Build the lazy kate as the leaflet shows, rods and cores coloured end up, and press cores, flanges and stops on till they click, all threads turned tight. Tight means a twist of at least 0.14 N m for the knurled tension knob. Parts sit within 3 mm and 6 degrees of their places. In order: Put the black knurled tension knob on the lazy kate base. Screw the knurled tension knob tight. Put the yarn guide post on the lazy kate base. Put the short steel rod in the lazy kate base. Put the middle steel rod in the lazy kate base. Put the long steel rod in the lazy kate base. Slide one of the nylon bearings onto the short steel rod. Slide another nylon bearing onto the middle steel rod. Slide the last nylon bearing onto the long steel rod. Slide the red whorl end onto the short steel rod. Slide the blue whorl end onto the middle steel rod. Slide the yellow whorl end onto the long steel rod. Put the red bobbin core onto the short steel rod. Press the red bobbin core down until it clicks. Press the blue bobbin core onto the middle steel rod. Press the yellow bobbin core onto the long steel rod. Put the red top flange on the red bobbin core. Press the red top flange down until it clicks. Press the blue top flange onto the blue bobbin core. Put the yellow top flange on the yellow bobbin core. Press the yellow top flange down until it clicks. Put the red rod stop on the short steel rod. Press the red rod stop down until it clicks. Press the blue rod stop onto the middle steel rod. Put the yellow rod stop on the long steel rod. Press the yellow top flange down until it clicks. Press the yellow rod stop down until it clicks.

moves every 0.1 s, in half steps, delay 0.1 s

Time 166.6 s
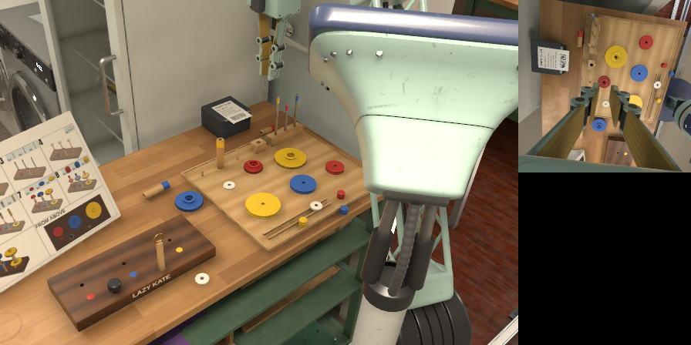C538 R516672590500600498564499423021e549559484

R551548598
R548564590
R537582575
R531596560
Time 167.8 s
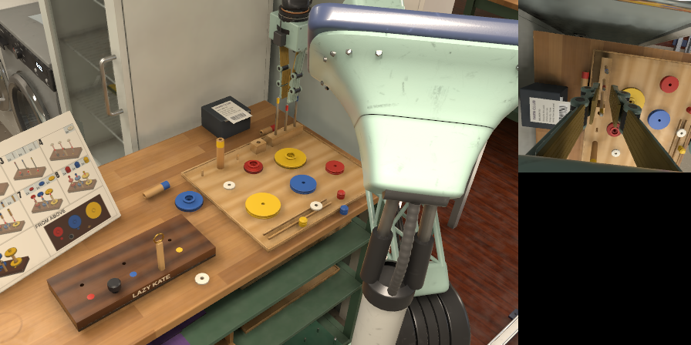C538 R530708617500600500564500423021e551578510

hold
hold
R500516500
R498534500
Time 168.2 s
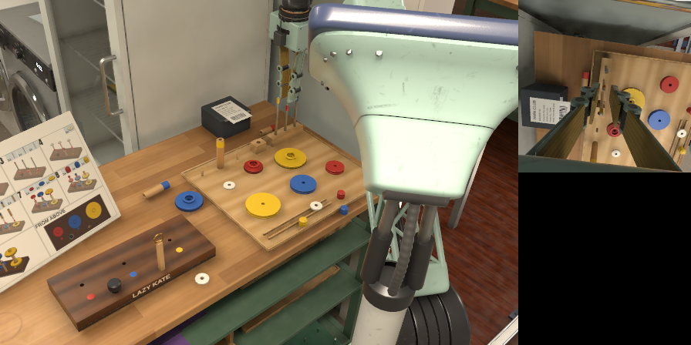C538 R530708617500600500564500423021e551578510

R498558500
R500570500
R500576500
R500572500
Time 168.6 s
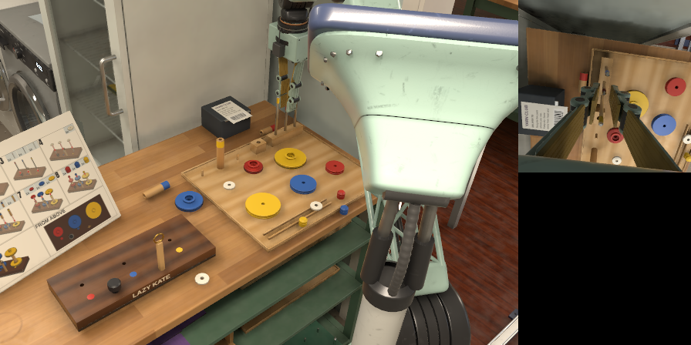C538 R530720617500600500564499423021e550583514

R500552498
R500532500
R500516500
hold
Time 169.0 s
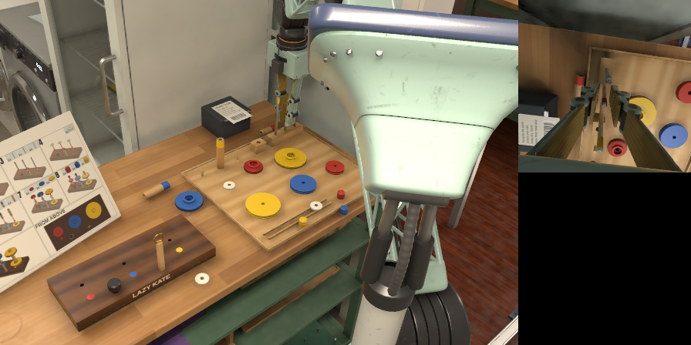C538 R530730617500600500564500423021e550586517

hold
R500498500500500500478
hold
hold
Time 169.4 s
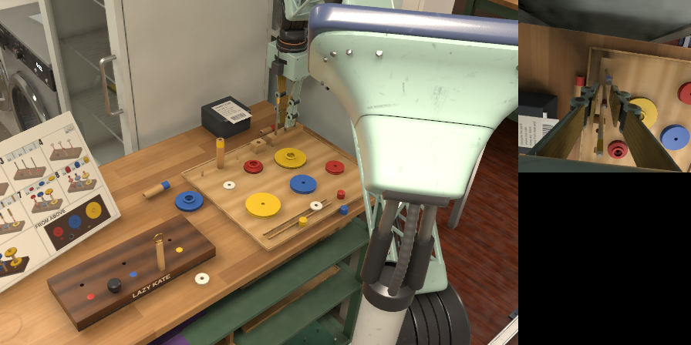C538 R530730617500600500564500423021e550586517

hold
hold
hold
hold
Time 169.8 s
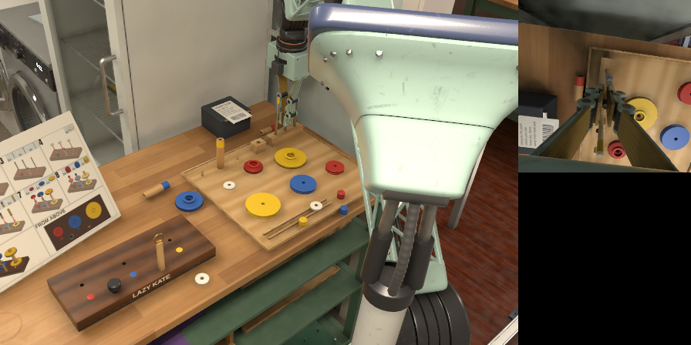C538 R530730617500600500564500423006e550586517

hold
R500482500
R500462500
R500442498
R500434500
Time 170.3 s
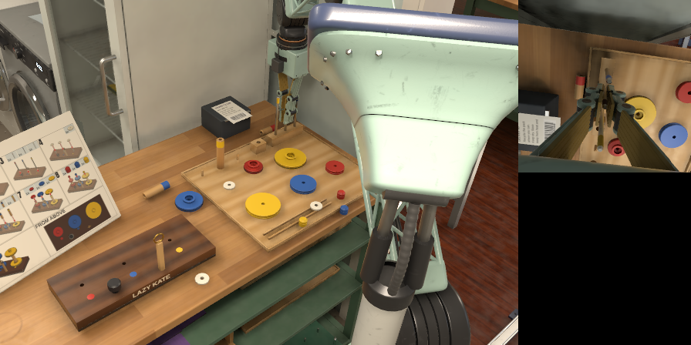C538 R530725617500600500564500423006e550583514

R500414500
R498398498
R497390492
R495386491498502500500
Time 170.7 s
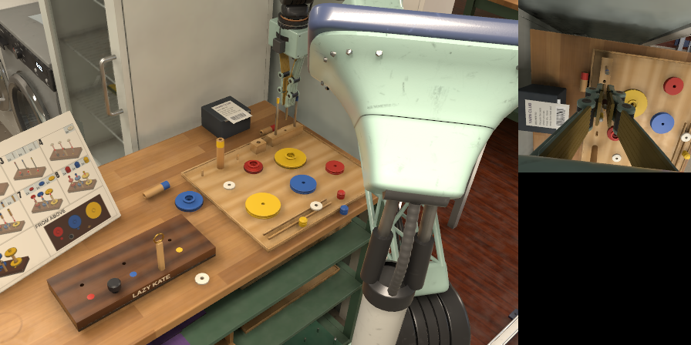C538 R529707616500600501564500423006e551577508

R492386487
R489388483498504500500
R484390476
R481392468498504500500
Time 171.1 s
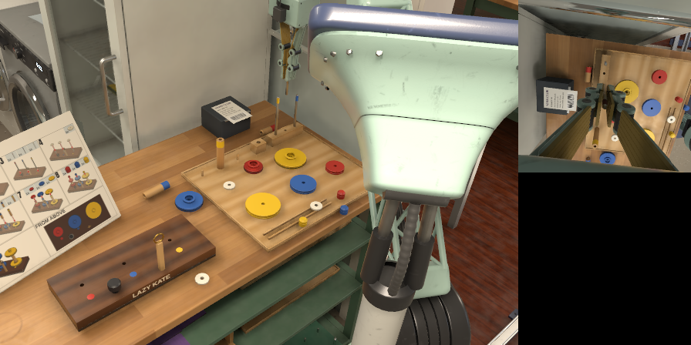C538 R528684613500600501563501422006e552569500

R473398457498504500500
R468408446498504498500
R458424431498504498500
R452444418498504500500
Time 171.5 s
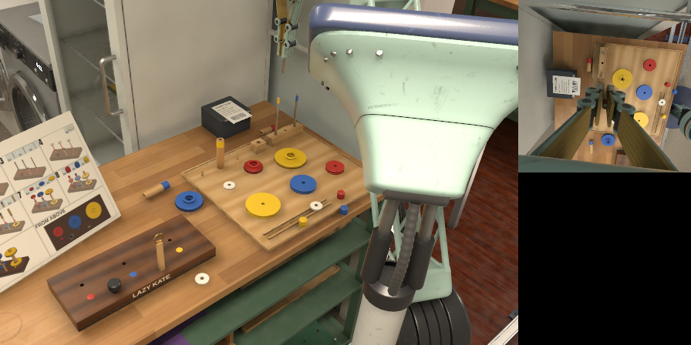C538 R522663604500600501561501420006e550561488

R446472407498504500500
R443494403498504500500
R443516403496504501500
R444530405496504501500
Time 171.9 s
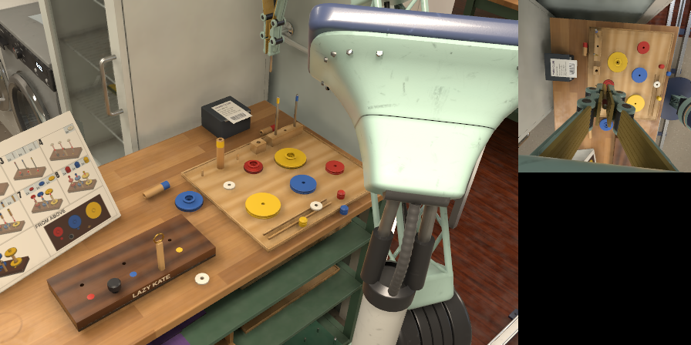C538 R511659585501600502558501419006e548552472

R444538407496504503500
R446542407496504503500
R446540407
R444542407496504501500
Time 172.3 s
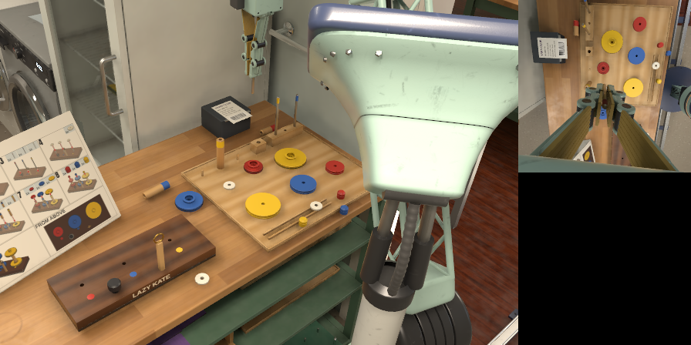C538 R500666566501600501556501417006e545547460

R440540410496504501500
R440540410496504501500
R438540412498504502500
R438540412498504502500
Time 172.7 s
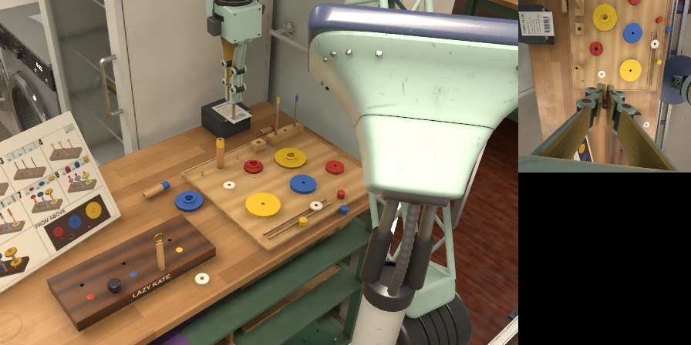C538 R488675547502600501553500415006e541544451

R437540412496504503500
R435542415496504503500
R433540417496504503500
R431540417496504503500
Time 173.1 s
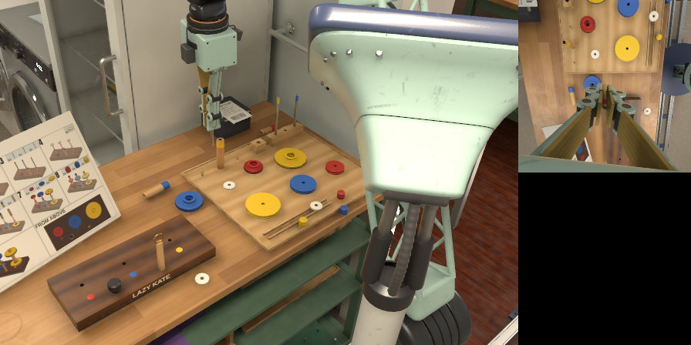C538 R475683530502600501551500414006e536543445

R429540419
R427542418499504504500
R426542420499504504500
R426540422498504502500
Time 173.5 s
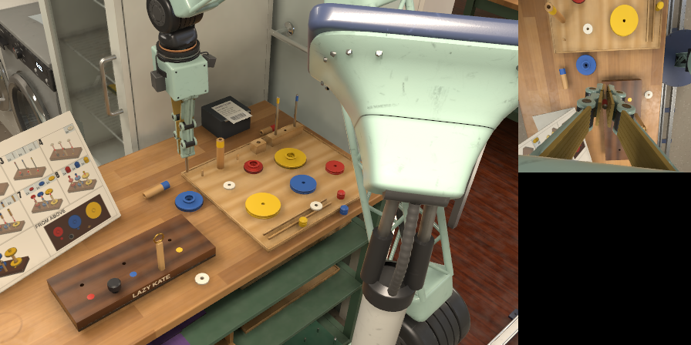C538 R460692513502600501548500412006e529544441

R424540424496504503500
R424542422496504503500
R424542422497504505500
R422542425497504505500
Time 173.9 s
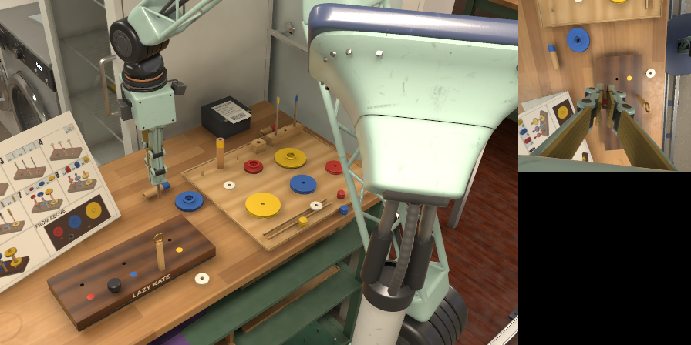C538 R445700497502600501546500411006e518546438

R422542425497504505500
R420542425496504503500
R422540425
R422540425499502504500
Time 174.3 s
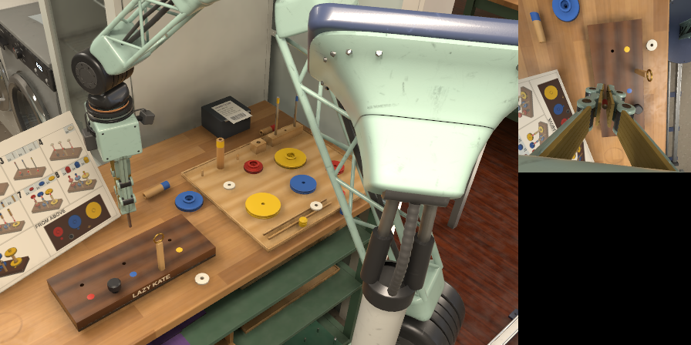C538 R429708481502600501543500410006e506551434

R424540426
R429538430
R443530446496500503500
R462520463
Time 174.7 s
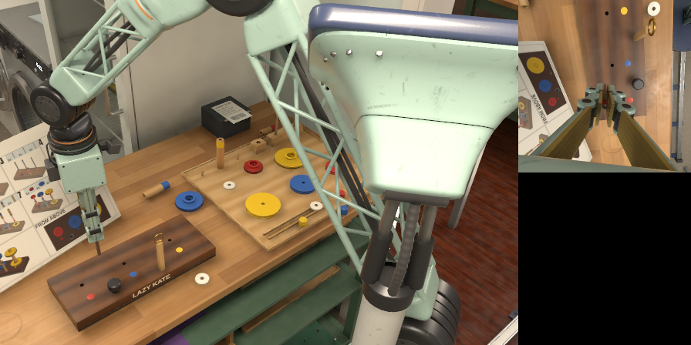C538 R415716467502600501543501409006e495555430

R482510485
R493504495
hold
hold
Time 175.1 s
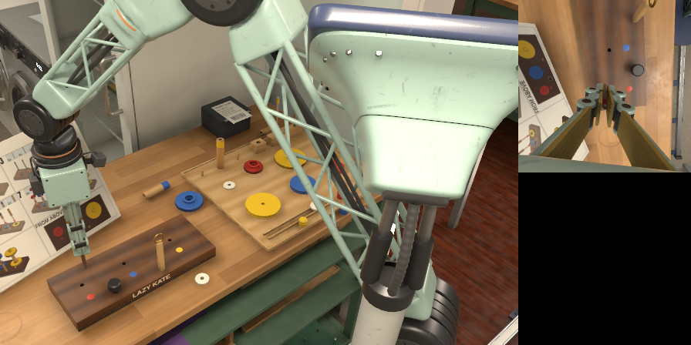C538 R411718463501600500542500409006e494556430

R500504498
R499508492
R497510482
R496508474
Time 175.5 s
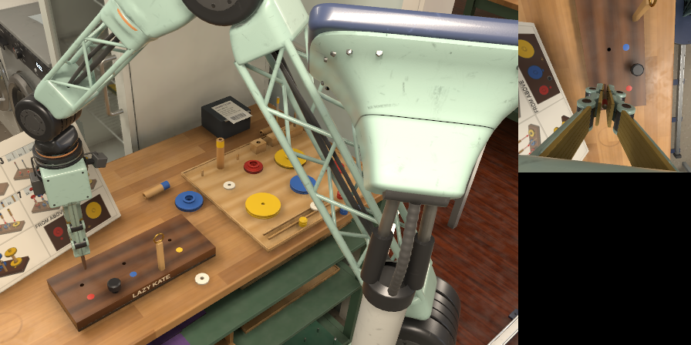C538 R411719462500600500542500409006e493556429

R498506470
R498508470
R499508478
R498510488
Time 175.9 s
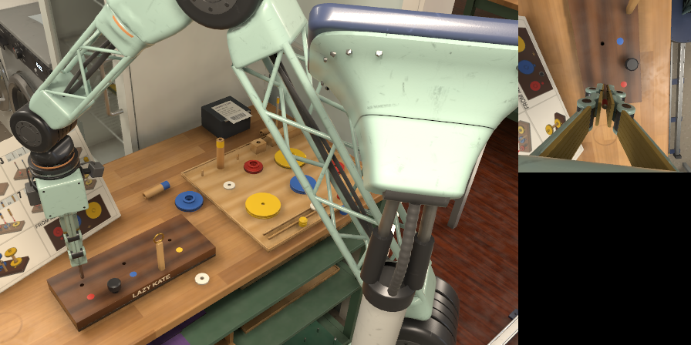C538 R411721456500600500542500409006e492556426

R499510496
R500512498
R500514500
R500516500
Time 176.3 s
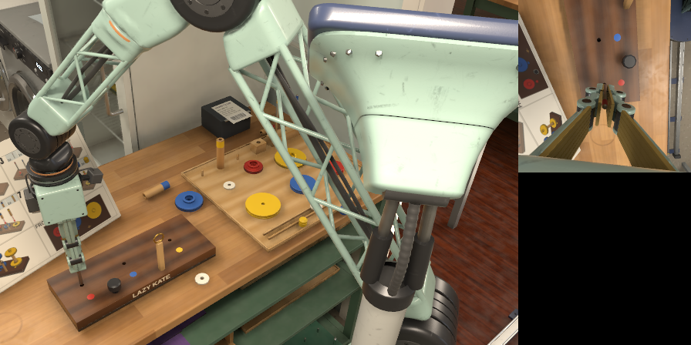C538 R410723455501600500542500409006e491557427

R500522500
R500528500
R500526500
R500518500
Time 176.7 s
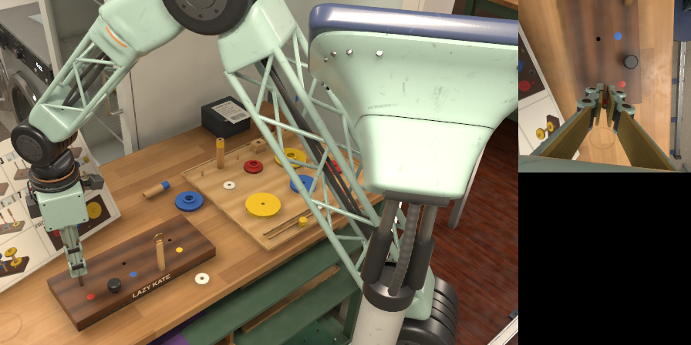C538 R410728455501600500542500409006e488559428

R500506500
hold
hold
R500502500500500500512
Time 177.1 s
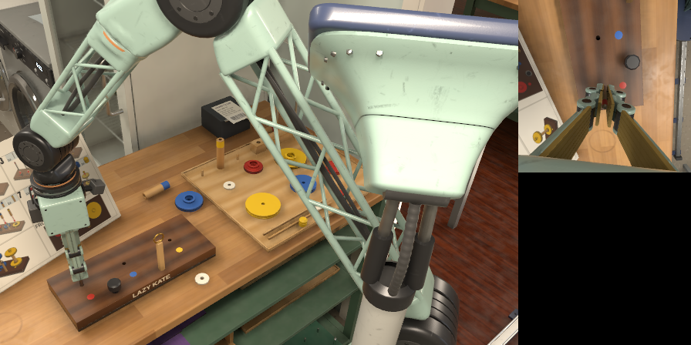C538 R410729455501600500542500409006e487560428

hold
hold
hold
hold
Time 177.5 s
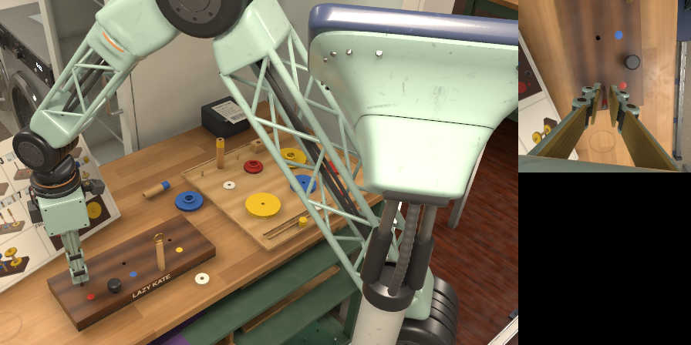C538 R410730455501600500542500409018e487560428

hold
hold
hold
hold
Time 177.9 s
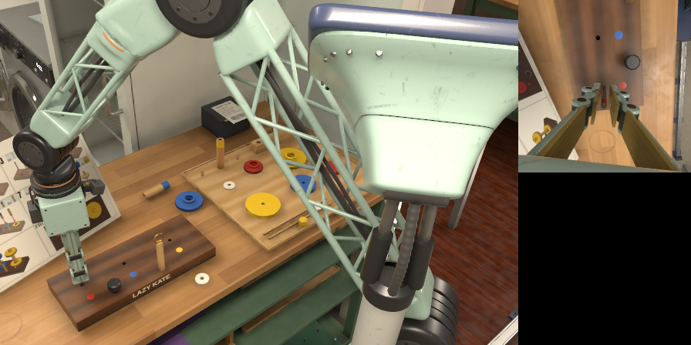C538 R410730455501600500542500409018e487560428

hold
hold
hold
hold
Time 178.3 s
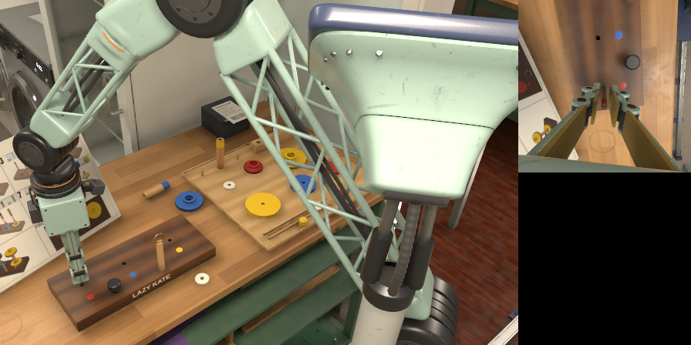C538 R410730455501600500542500409018e487560428

R500482500
R500462500
R500444500
R500438502
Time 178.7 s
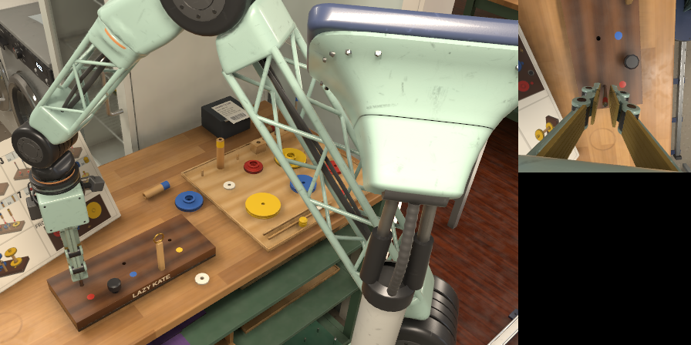C538 R411724455500600500542500409018e491557427

R503430504
R508426511
R525442535
R547462560500500500504
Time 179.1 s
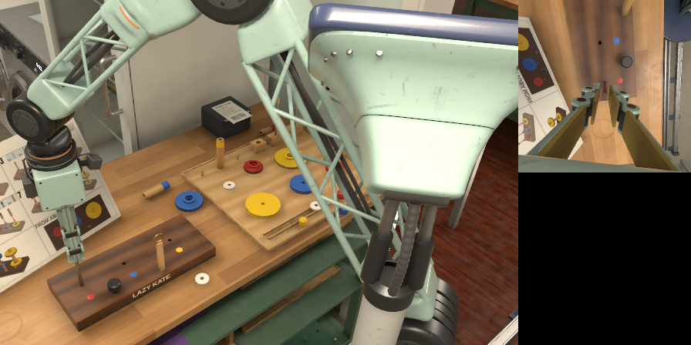C538 R411710457500600500542500409018e500552425

R563480582
R568486589
R568490593
R570490591
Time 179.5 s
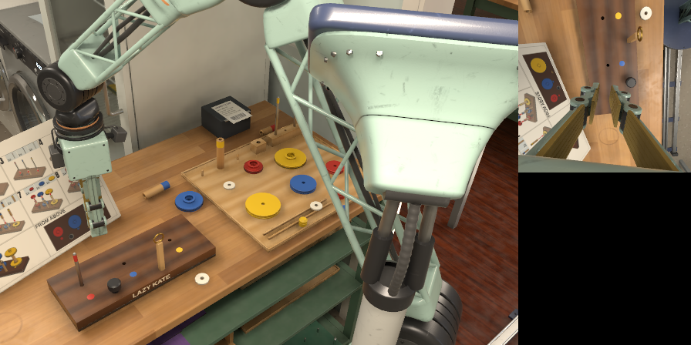C538 R424706473499600499542500409022e509549432

R570490593
R570492593
R570492593
R570490593
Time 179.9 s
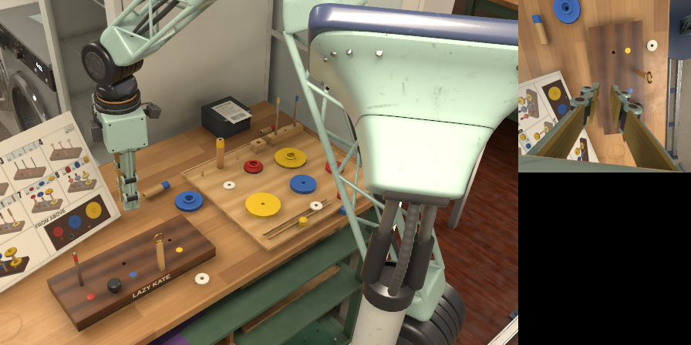C538 R438704492499600499543499409022e517548439

R568490593
R568490593
R570492593
R570490593
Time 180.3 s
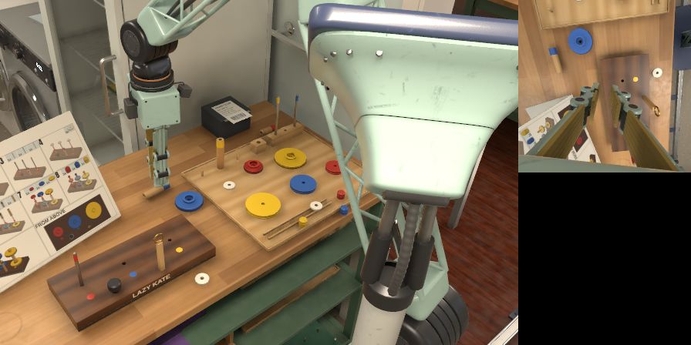C538 R452701511499600499543499409022e524547447

R570490593
R568490593
R570492593
R570492593
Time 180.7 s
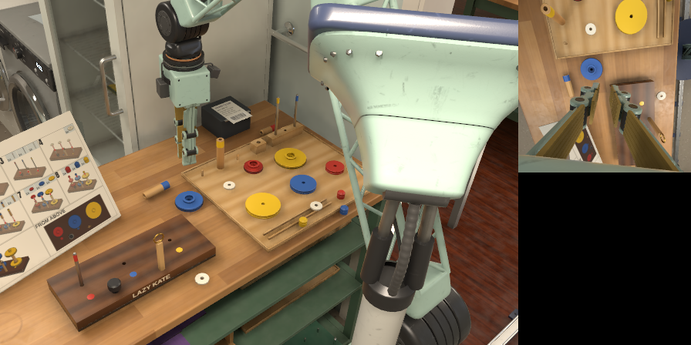C538 R467699530499600499542499409022e530549455

R570492593
R569492595
R569492595
R568492593
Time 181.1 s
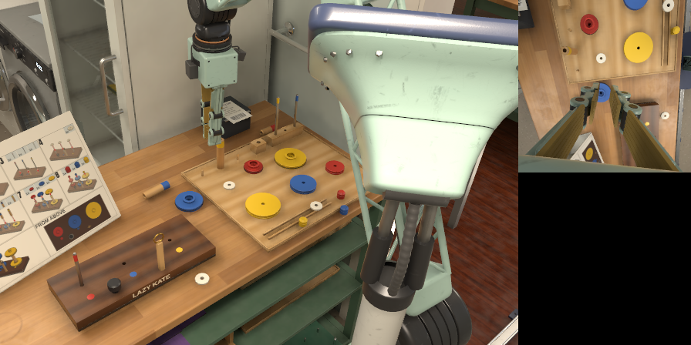C538 R481697549499600499542499409022e535551465

R570492593
R570492593
R571492595
R568492593
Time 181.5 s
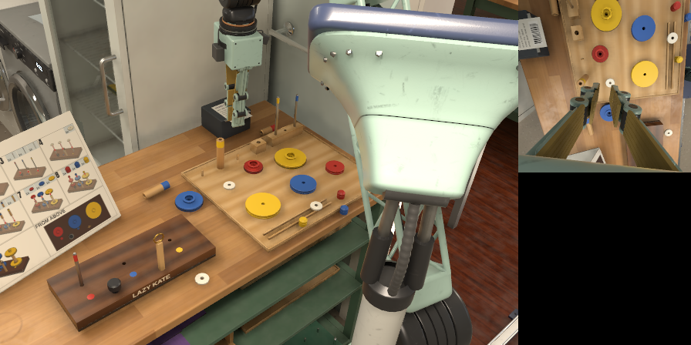C538 R495695567499600499542499409022e540555475

R571492595
R571492595
R571492595
R568494593
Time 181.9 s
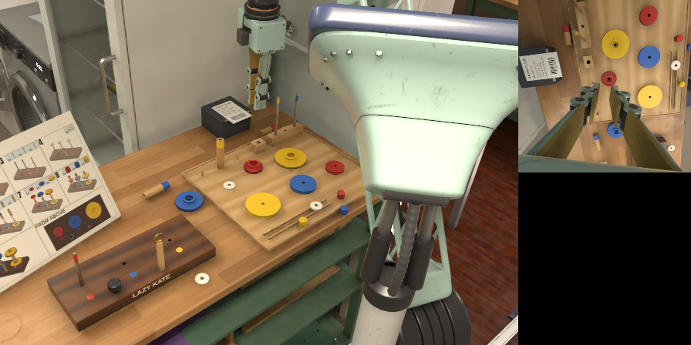C538 R510693586499600499542499409022e545561487

R568496593
R570500593
R570506593
R568516593
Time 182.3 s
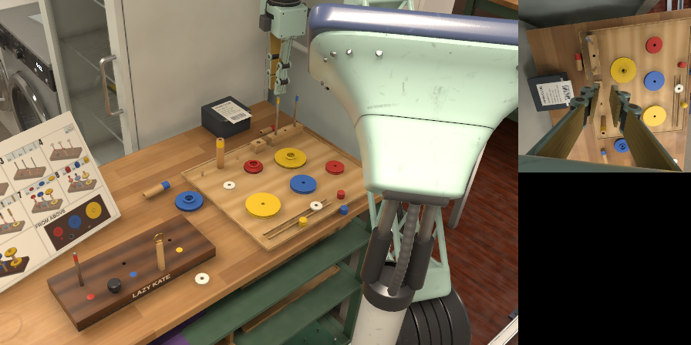C538 R524692605499600499542499409022e551569499

R563532586
R554546575
R536550549
R518544526
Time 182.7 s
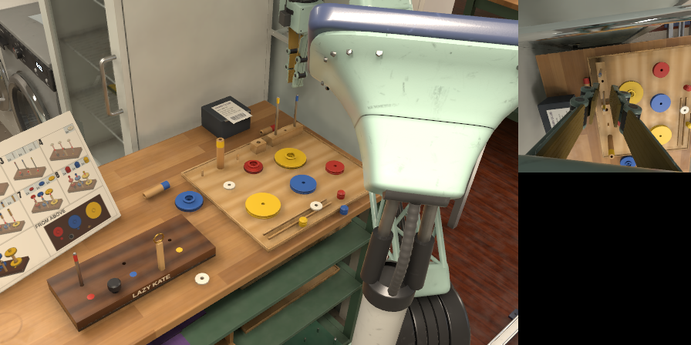C538 R536698621499600498542499409022e555580512

R505524507
R498510502
hold
hold
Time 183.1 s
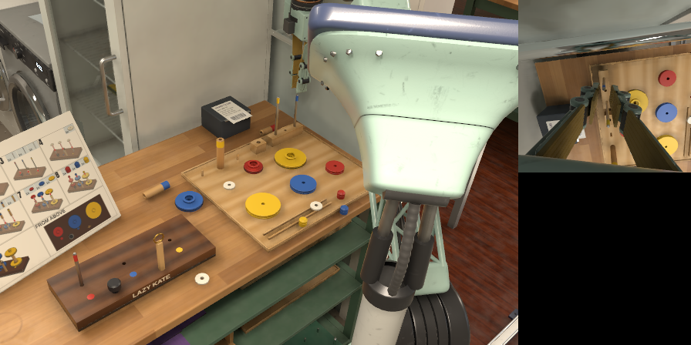C538 R538703623500600500542500409022e555581513

hold
R500500500
R500510500
R500528500
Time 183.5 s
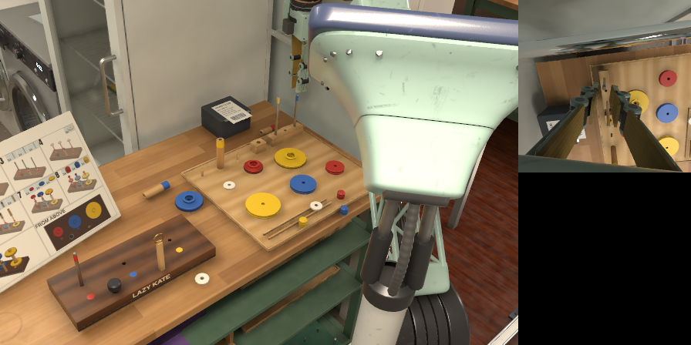C538 R537703623500600500542500409022e555580513

R500554502
R500578502
R500592500
R500592498
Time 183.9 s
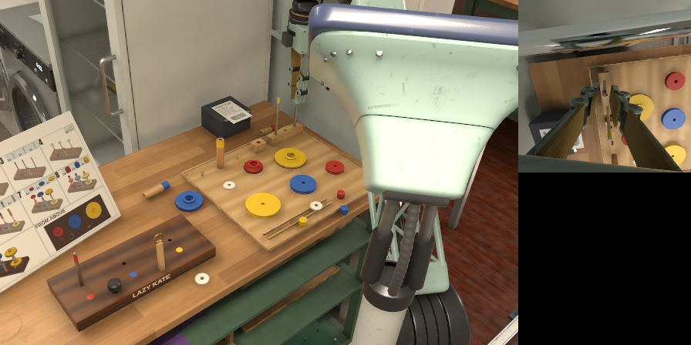C538 R537718623500600500542500409022e555585517

R500576500
R500556500
R500530500
hold
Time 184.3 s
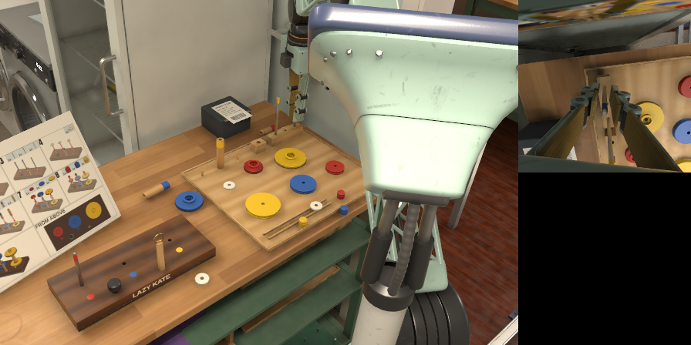C538 R537730623500600500542500409022e554590521

R500502500
hold
R500500500500500500478
hold
hold
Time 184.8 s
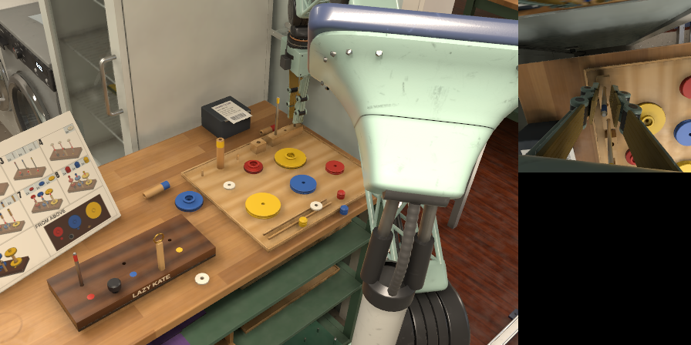C538 R537730623500600500542500409022e554589520

hold
hold
hold
hold
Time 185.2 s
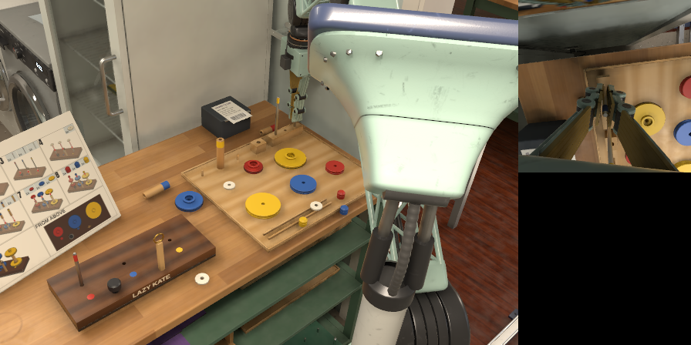C538 R537730623500600500542500409006e554589520

hold
R500482500
R500460500
R500440500
R498432498
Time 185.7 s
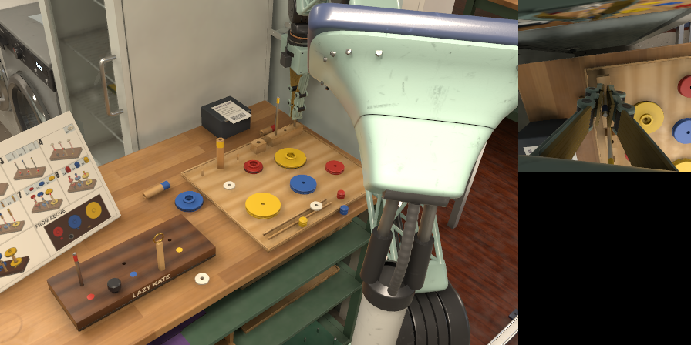C538 R537725623500600500542500409006e554587518

R495416491
R489400477
R477400457
R467412438
